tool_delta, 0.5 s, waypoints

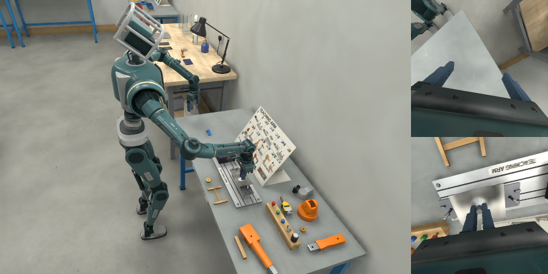R 252 1093 1051, 0 100 0, -31 0 95, 12. L -37 1092 1734, 1 100 0, 49 0 87, 110. Base. Camera 1956, 3 62 78, 100 -5 0

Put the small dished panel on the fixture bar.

R500500503500500500488 L503499498 B500500500
